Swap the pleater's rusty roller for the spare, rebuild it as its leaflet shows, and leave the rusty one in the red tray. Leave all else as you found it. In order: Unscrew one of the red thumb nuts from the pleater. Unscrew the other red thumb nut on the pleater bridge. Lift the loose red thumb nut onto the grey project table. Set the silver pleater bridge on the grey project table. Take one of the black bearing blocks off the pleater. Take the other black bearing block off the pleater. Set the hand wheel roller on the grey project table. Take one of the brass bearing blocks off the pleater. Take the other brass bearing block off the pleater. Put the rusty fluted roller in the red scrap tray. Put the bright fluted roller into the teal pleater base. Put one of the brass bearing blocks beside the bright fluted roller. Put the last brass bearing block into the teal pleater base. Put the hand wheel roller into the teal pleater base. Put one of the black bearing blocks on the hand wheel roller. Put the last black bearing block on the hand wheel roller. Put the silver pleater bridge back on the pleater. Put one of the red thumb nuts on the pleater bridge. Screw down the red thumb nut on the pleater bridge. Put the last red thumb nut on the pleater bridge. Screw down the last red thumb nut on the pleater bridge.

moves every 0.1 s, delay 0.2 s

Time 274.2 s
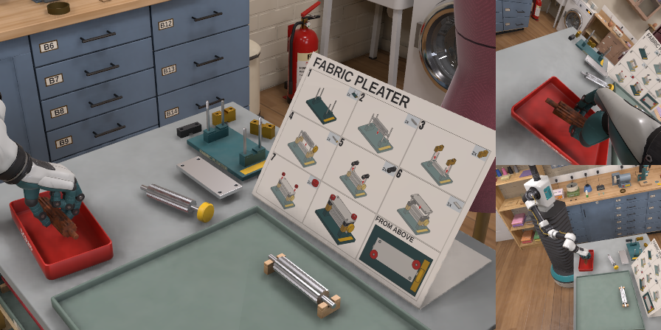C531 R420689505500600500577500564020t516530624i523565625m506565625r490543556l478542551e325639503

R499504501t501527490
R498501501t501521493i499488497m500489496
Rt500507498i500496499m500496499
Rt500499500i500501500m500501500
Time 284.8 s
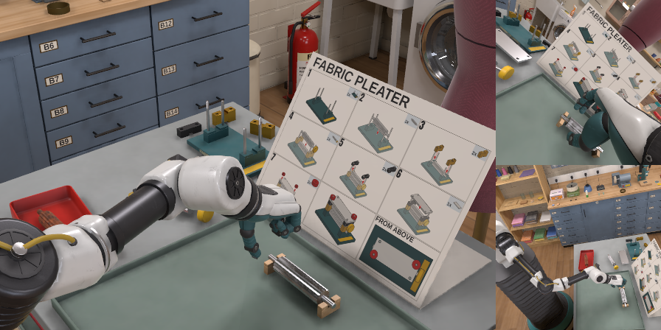C531 R519677473511599511571485569046t514517624i524577625m506577625r490540566l479539560e441623393

R511502492500505499500
R504500496500503499500
hold
hold
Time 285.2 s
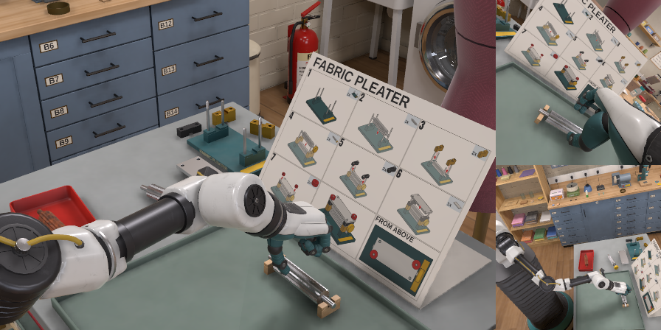C531 R527679468513599511578483560046t514517624i524577625m506577625r490540566l479539560e441624396

hold
hold
R499505501500499500500
R499513502500498500500
R499519502
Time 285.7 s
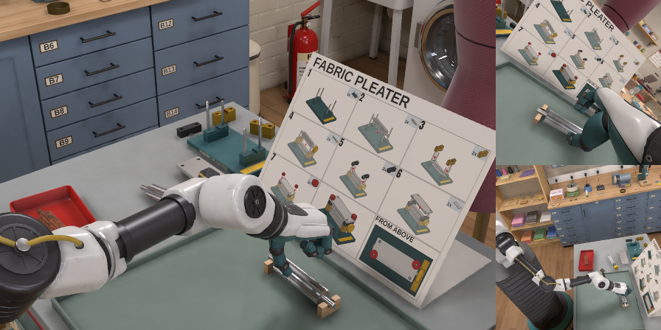C531 R527679468514598511578482560046t514517624i524577625m506577625r490540566l479539560e441624396

R499520501
R498516501
R497510500t501507500i500494500m500494500
R497504499t501513500i500488500m500488500
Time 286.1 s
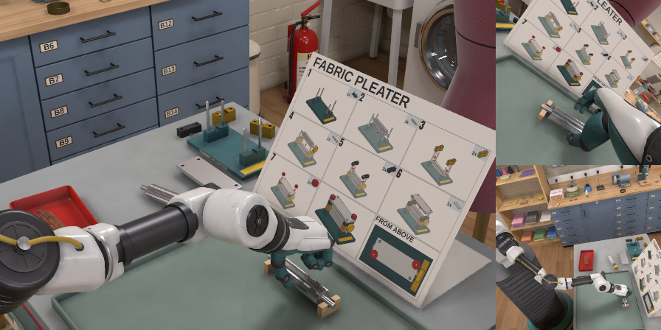C531 R528687469513598511577483561046t514517624i524577625m506577625r490540566l479539560e438627402

Rt500512500i500488500m500488500
Ri500492500m500492500
Rt500505499i499499500m500498499r500500499l500500499
Rt502516495i499495498m499495497r500500497l500500497
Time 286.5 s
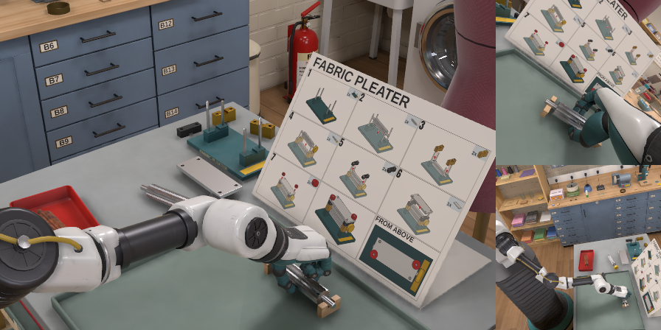C531 R528691469514598511577483561025t515527624i524567625m506567625r490540566l479539560e437628405

Rt503526490i498489496m499490495l501500497
Rt503525490m499489495r500500497
Rt502526490i498485495m500485494r500500497l501501498
Rl501500498
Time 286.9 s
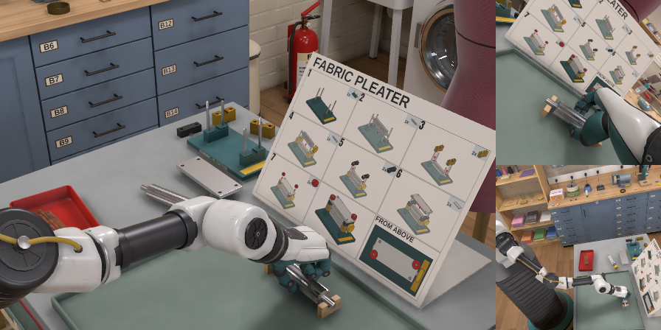C531 R527691469513598511577483561021t516530624i523566625m506566625r490540564l479539557e437628405

Rr500500497l500500498
Rr500500497l500500498
hold
Rm499487495r500501498l500501498
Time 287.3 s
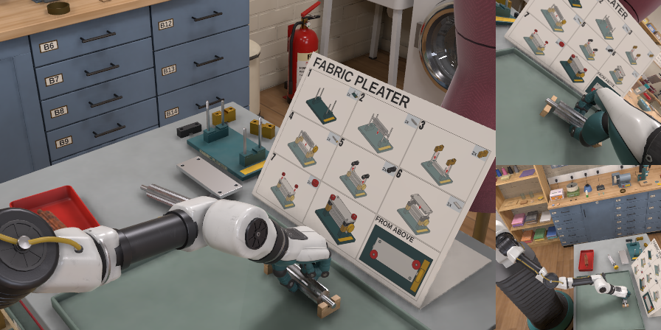C531 R528691469514598511577483561020t515530624i523565625m507565625r490540560l479540555e437628405

R497495499
hold
Rr499501498l500501499
hold
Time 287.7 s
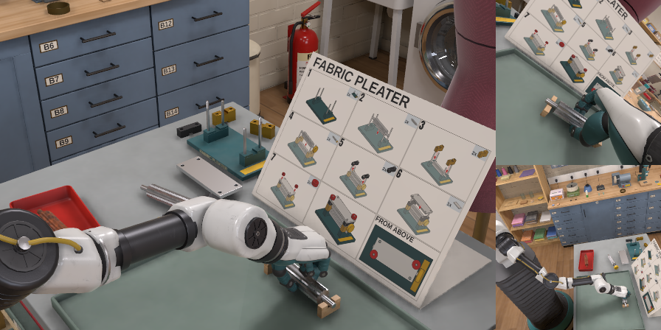C531 R527691469514598511577483561020t515530624i523565625m507565625r490541558l479541552e437628404

hold
R498485499m499486494r500502499l500501499
R497474500500499500500
R494467501499497500500
R487467503499495500500
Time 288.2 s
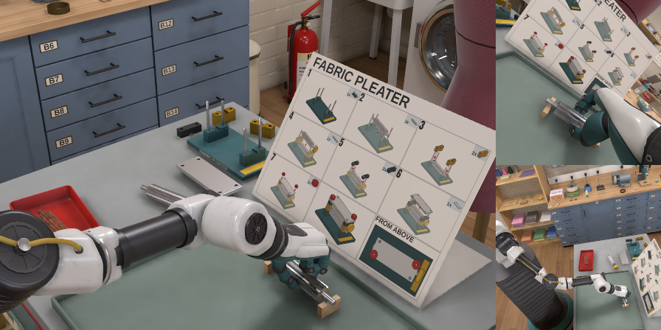C531 R527688469514598511577482561020t515530624i523565625m507565625r490543556l478542551e438628403

R474473508499489501500
R462481513499484502500
R454485516498480503500
R451484518498478502500
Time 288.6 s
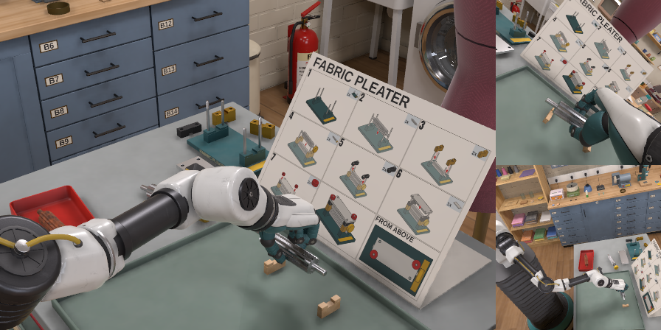C531 R518676473511599511567484572020t515530624i523565625m507565625r490543556l478542551e442621390

R451484519498478502500
R450484519497477502500
R451484519497478502500
R451483519497477502500
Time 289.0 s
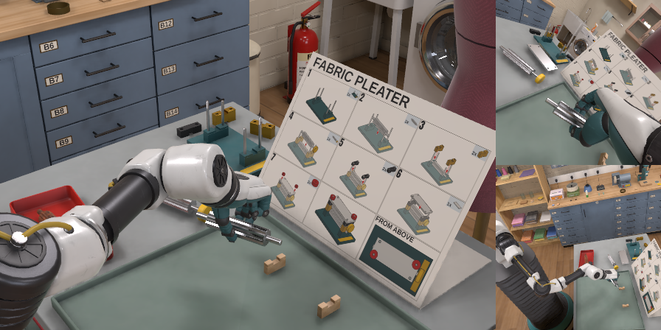C531 R500671479506599510544488589020t515530624i523565625m507565625r490543556l478542551e444616384

R451483519497477502500
R450483519497477501500
R451484520498478501500
R451483520498478501500
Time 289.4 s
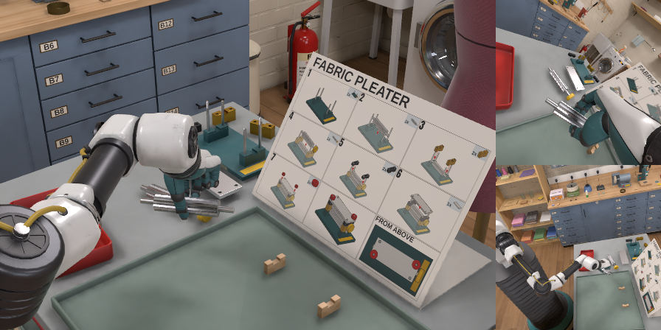C531 R476665488501600506509494599020t515530624i523565625m507565625r490543556l478542551e445615386

R453484519497479500500
R456485517497480500500
R463487515498483500500
R471489512499487500500
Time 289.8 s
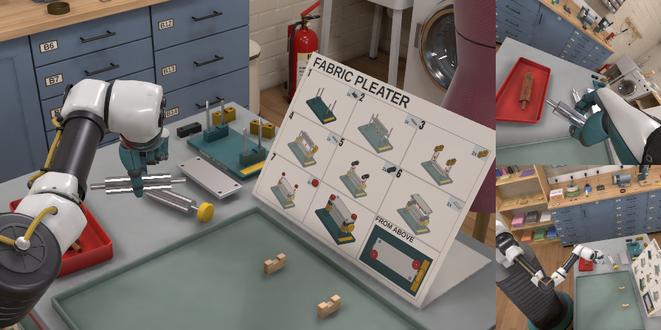C531 R459660494500600502481498598020t515530624i523565625m507565625r490543556l478542551e442622393

R480492508499491500500
R487494504499495500500
R493496501
R496496500500499500500
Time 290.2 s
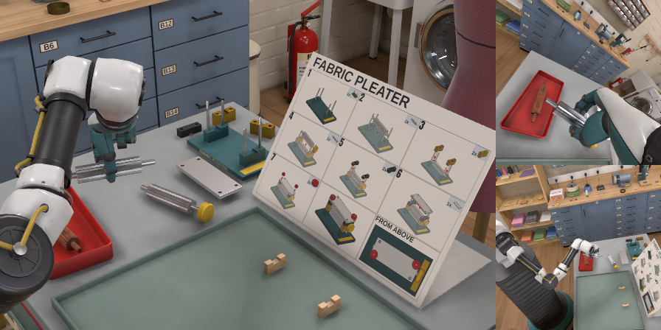C531 R448657499500600500464500593020t515530624i523565625m507565625r490543556l478542551e436629403

hold
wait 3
R499498500
R500499499t501526490
R500499499
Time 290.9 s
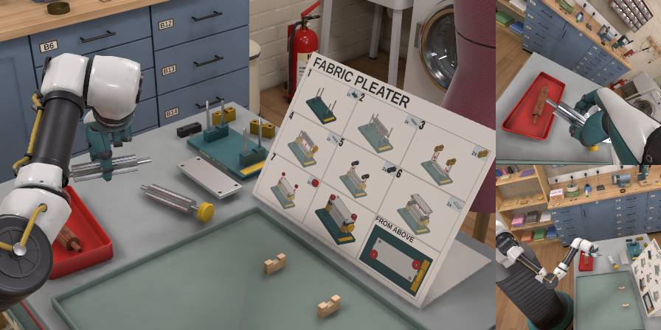C531 R447657499500600500463500593020t515530624i523565625m507565625r490543556l478542551e435630404

hold
R498497500
hold
B500501499
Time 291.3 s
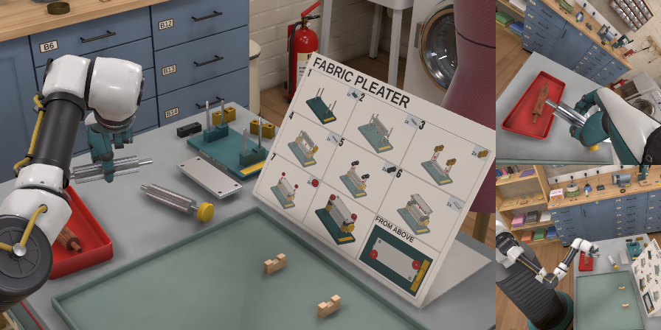C531 R447657499500600500463500593020t514530624i523565625m507565625r490543556l478542551e435630404

B502504497
B505510494
B509516491
B512522488
B515527484
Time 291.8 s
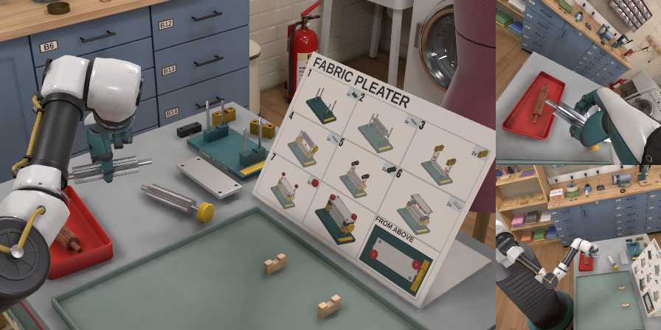C531 R447657499500600500464500593020t514530624i523565625m507565625r490543556l478542551e433630405

B518533480
B521538478
B523542475
B526545472
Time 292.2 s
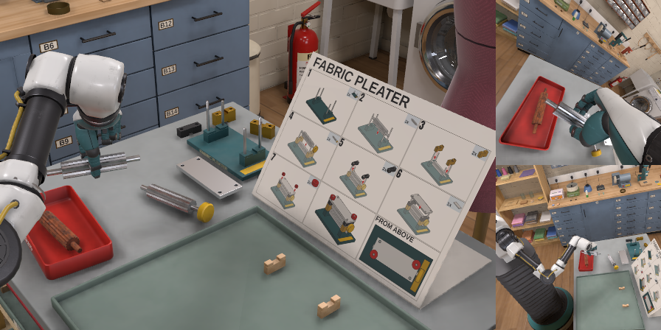C531 R440657502500600500468500595020t514530624i523565625m507565625r490543556l478542551e423631409

B528549470
B530553469
B532557466
B534559464
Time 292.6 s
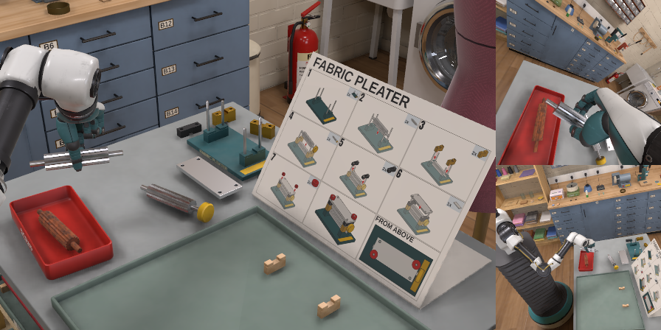C531 R431657509500600500477500597020t514530624i523565625m507565625r490543556l478542551e402630419

B535561463
Ri499487496 B535561464
B535562463
B536563462
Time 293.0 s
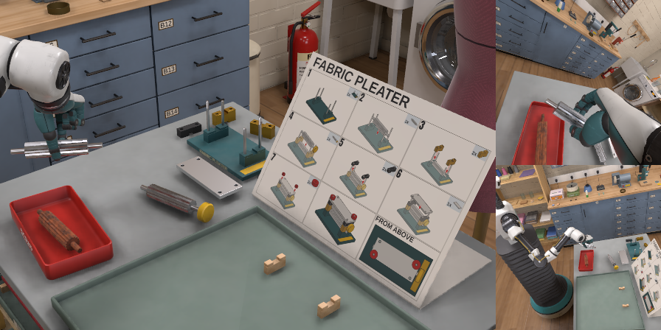C531 R421657517500600500487500599020t514530624i523565625m507565625r490543556l478542551e387630429

B536562462
B536562462
B534560464
B534559465
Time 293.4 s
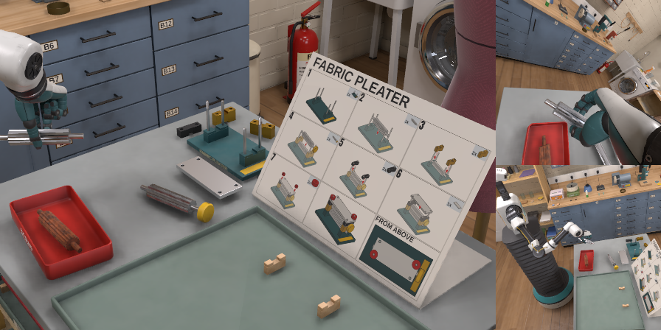C531 R411657528500600500498500600020t514530624i524565625m507565625r490543556l478542551e366630444

B532555467
B530553468
Rt503526491 B527550470
B525545473
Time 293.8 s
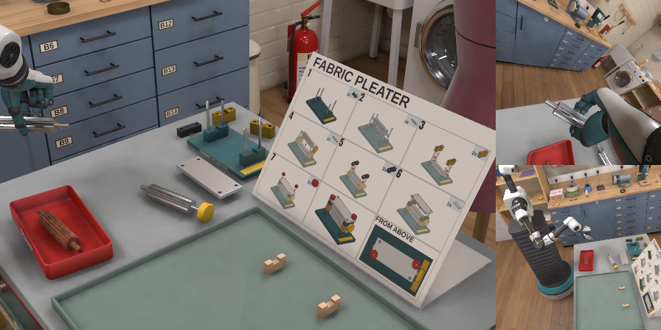C531 R402657541500600500510500599020t514530624i524565625m507565625r490543556l478542551e346630464

B523541475
B521537477
B518532481
B515528484
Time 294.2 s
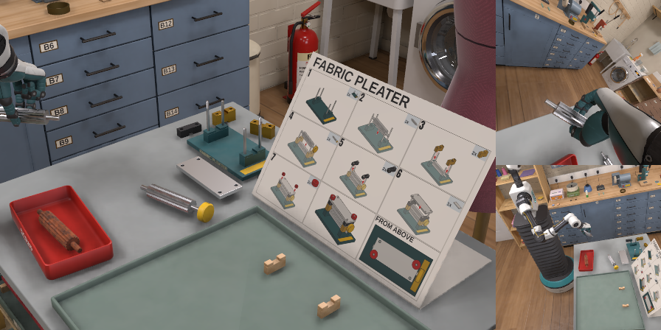C531 R396657549500600500519500598020t515530624i524565625m507565625r490543556l478542551e335630477

B511521487
B509516490
B506510494
hold
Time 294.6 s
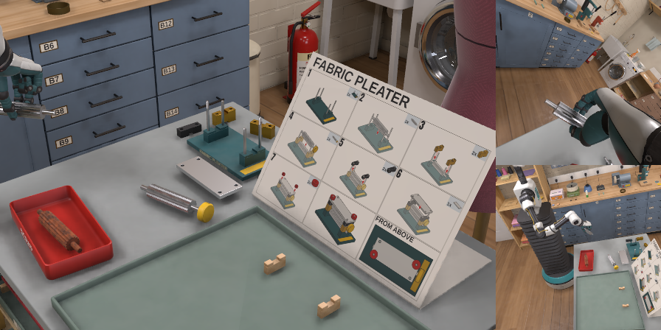C531 R394657555500600500523500597020t515530624i524565625m507565625r490543556l478542551e329630484

B502501499
B504502497
B508503495
B512504494
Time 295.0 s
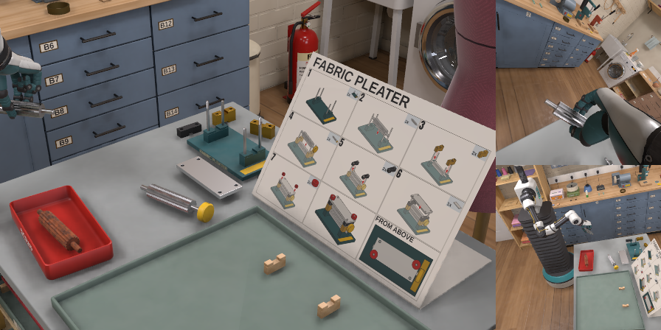C531 R394657555500600500524500597020t515530624i524565625m507565625r490543556l478542551e329630485

B516505492
Rt504526490 B519507489
B523508487
B526509486
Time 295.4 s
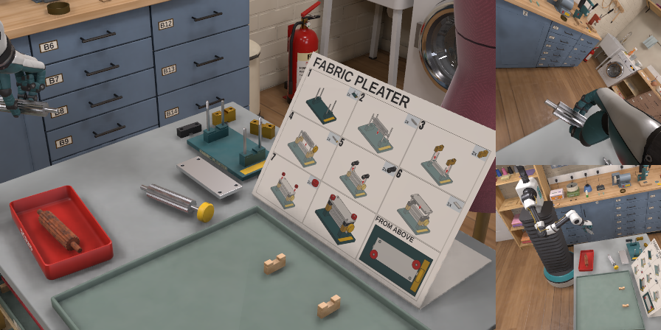C531 R396657557500600500526500597020t515530624i524565625m507565625r490543556l478542551e330630488

B529510484
B532511482
B535512481
B537512480
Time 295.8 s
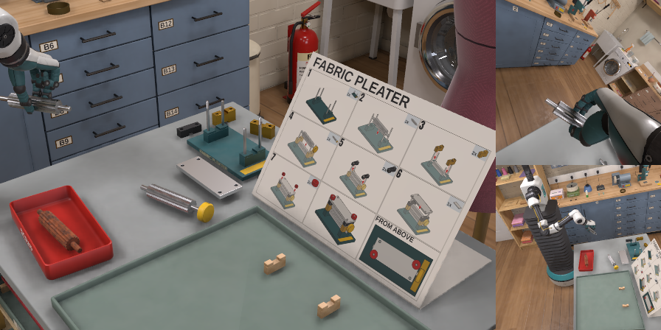C531 R402657561500600500530500595020t516530624i524565625m507565625r490543556l478542551e333630495

B540513478
B542514476
B545515475
B547515474
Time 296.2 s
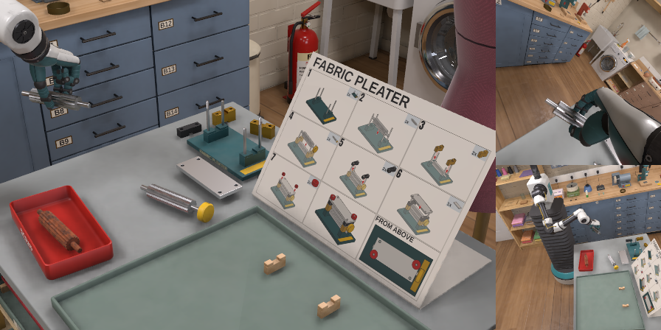C531 R413657566500600500537500593020t516530624i524565625m507565625r490543556l478542551e340630506

B548516474
B549516473
B551517472
B551517471
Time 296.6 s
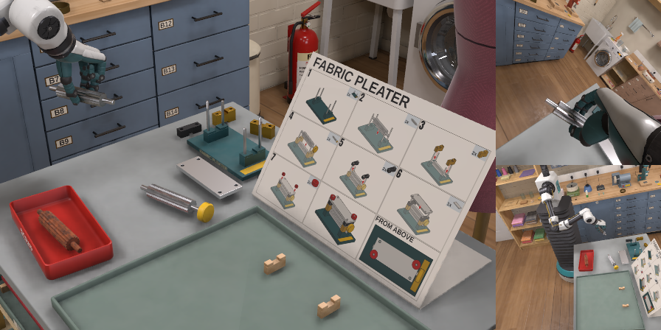C531 R425657571500600500544500590020t516530624i524565625m507565625r490543556l478542551e348630517

B553517471
B553517471
B553517471
B552517471
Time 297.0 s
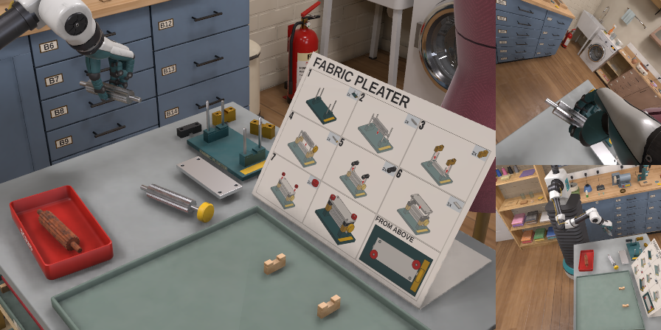C531 R437657574500600500551500586020t516530624i524565625m507565625r490543556l478542551e355630526

B552517471
B552517471
B552517471
B550517472
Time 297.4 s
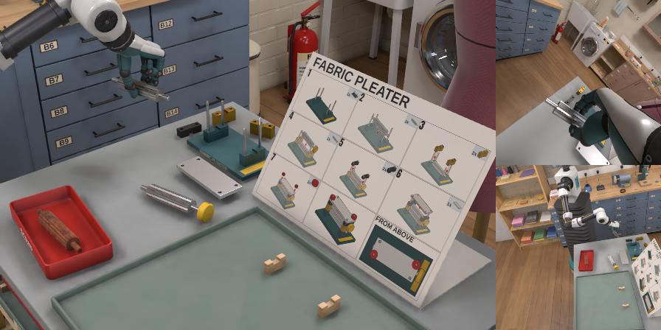C531 R454657578500600500559500581020t516530624i524565625m507565625r490543556l478542551e368630539

B549516473
B548515474
Rt502526490 B545515475
B543515476
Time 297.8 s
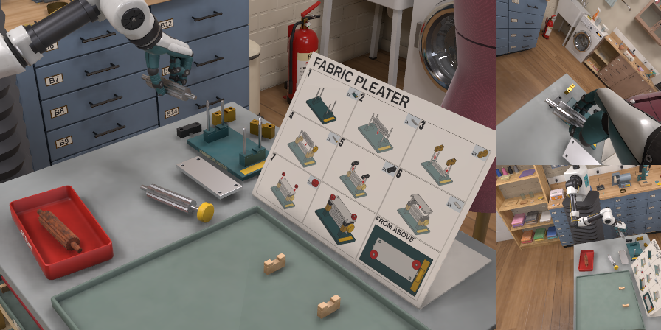C531 R468657580500600500566500575020t516530624i524565625m507565625r490543556l478542551e379630548

B541514477
B539512479
B537512480
B533511482
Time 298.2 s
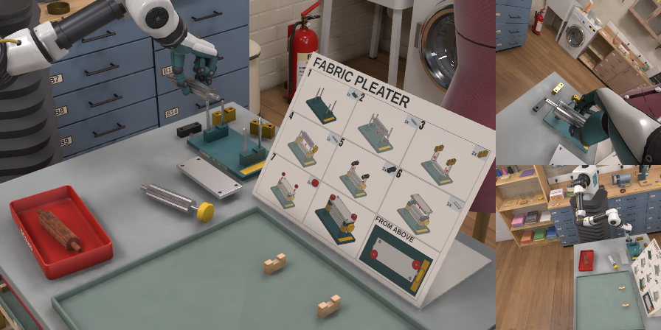C531 R478657580500600500571500571020t516530624i524565625m507565625r490543556l478542551e386630553

B530510483
B527509485
B524509487
B520507489
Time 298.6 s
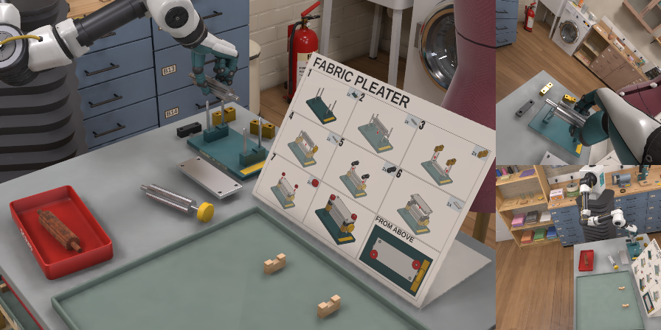C531 R489657580500600500575500566020t516530624i524565625m507565625r490543556l478542551e396630559

B517506490
B514505492
B510504494
B507502496
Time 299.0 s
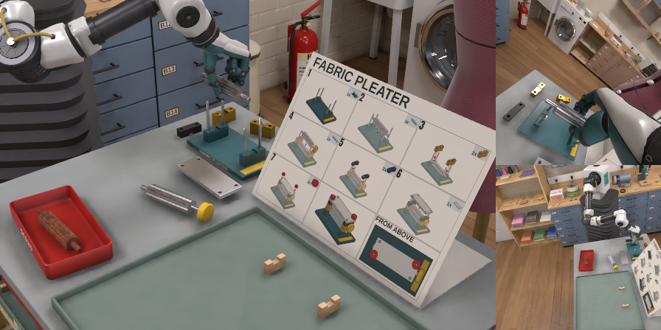C531 R494657580500600500577500564020t516530624i524565625m507565625r490543556l478542551e401630562

hold
hold
hold
hold
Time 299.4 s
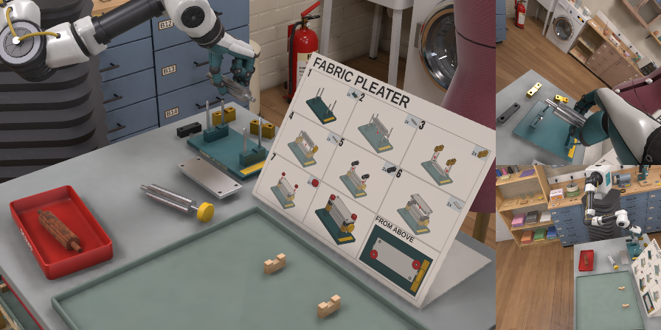C531 R496657579500600500578500563020t516530624i524565625m507565625r490543556l478542551e402630562

hold
R503508502500499500500
R505519502
R503528502
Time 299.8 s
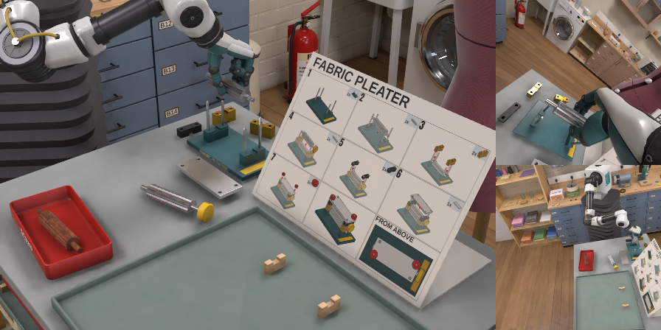C531 R496657579500600500578500563020t516530624i524565625m507565625r490543556l478542551e402630562

R501533502
R499534501
R499531501
R498524501
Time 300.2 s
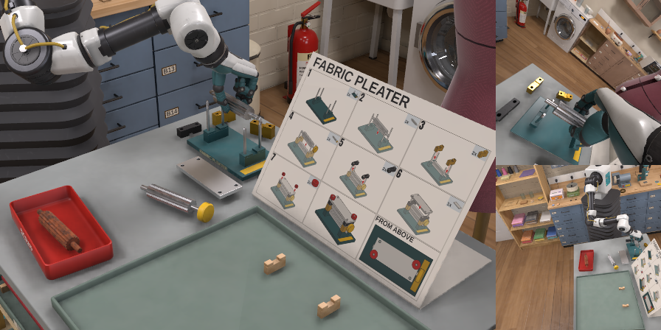C531 R497669580499600500577500564020t516530624i524565625m507565625r490543556l478542551e402636568

R498515501
R499506501
hold
hold
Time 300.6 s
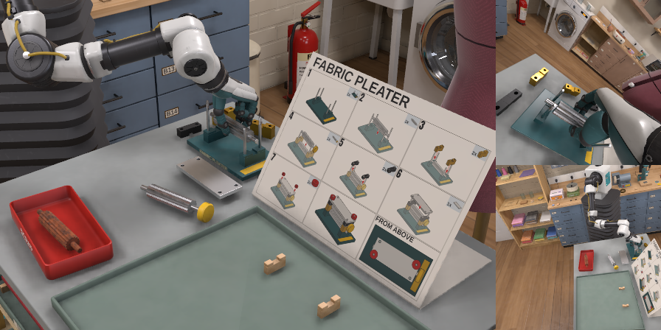C531 R497681579500600500577500564020t516530624i524565625m507565625r490543556l478542551e402639573

hold
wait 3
R499501501
R499506501
R499508501
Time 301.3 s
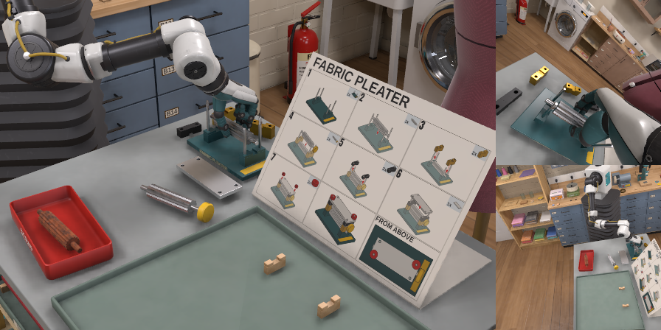C531 R497682580500600500577500564020t516530624i524565625m507565625r490543556l478542551e402640573

R499507501
R499506501
R499505501
R499502501
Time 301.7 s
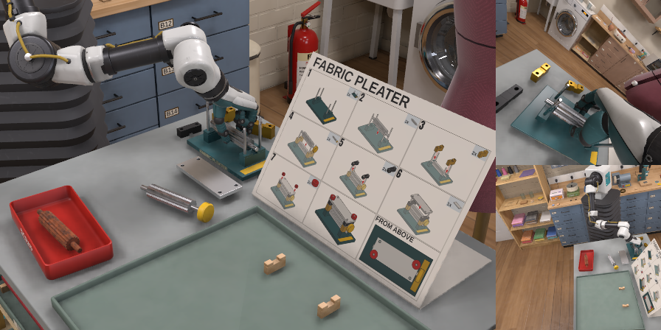C531 R497686579500600500577500564020t516530624i524565625m507565625r490543556l478542551e402641575

hold
hold
R499500501t500514496i499493498m499493497
R499500501500501500500t500499500i500499500m500499500
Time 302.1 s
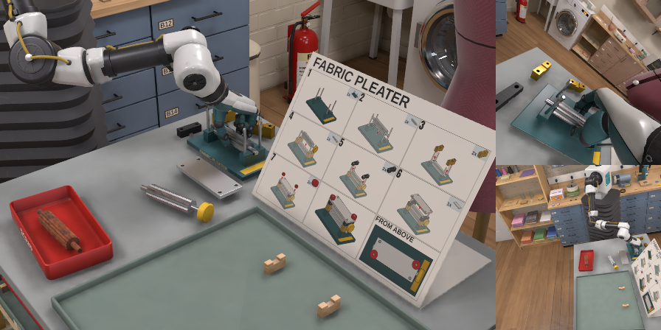C531 R497688579500600500577500564020t516530624i524565625m507565625r490543556l478542551e402641575

Rt500498500i500502500m500502500
R499498501t500496500i500504500m500504500
R499489501499499500500t500490500i500511500m500510500r500499502l500499501
R499477501i500509500r500496503l501498505
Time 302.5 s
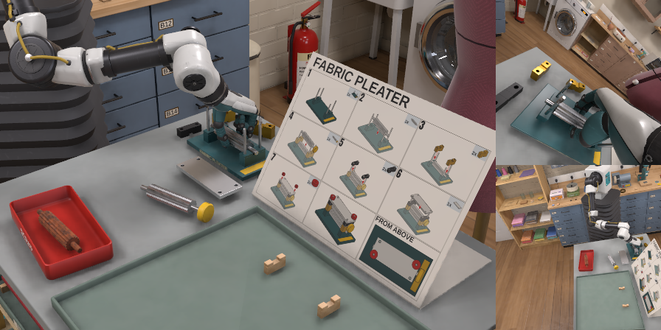C531 R497688580500600500578500563024t515527624i524566625m507566625r490543556l478542551e402641575

R499463501500500500500t500494500i500505500r500499505l500499503
R500454501m500501500r500499504l501498505
R500452502r500501505l500500503
R499457504t500494500i500505500m500505500
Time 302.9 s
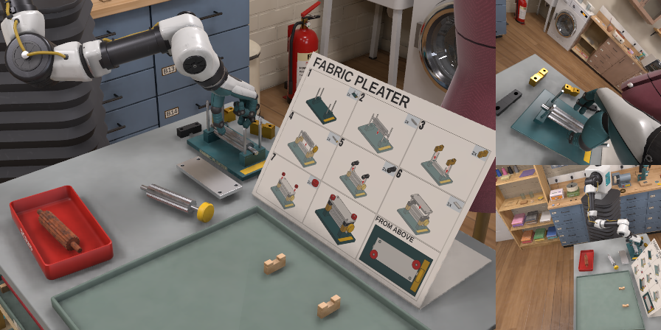C531 R497677579500600500577500563042t515518624i524575625m507576625r490541560l478541554e401639572

R497471514500502500500t500486500i500514500m500514500r500500503l500500502
R495485526499504499500r500500502
R493495540498505498500
R491501548497506498500r500499501l501500501
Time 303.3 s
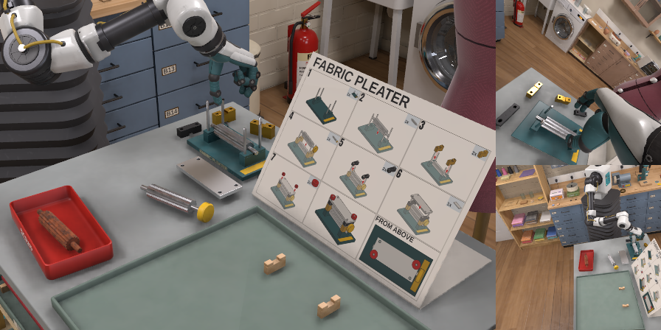C531 R496662583500600499579500562061t515509624i524585625m507585625r490541564l478540558e402634567

R491507551497507498500r500499501
R492512549498507497500l500499501
R492523542498506498500
R493533534498505499500
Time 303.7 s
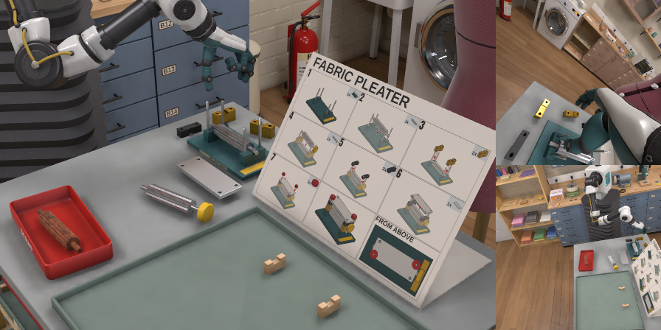C531 R493664603504600496584499554070t515504624i524589625m507589625r490540566l479540559e401647585

R496535523498503499500
R497533513l501500500
R498524506
R499515502
